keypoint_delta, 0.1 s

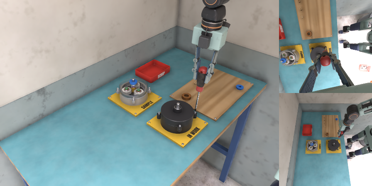R 222 483 745, -1 100 0, 82 1 -57, 31. Base. Camera 1583, -1 60 80, 100 1 0

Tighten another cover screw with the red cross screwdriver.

R500499500521501475477500528
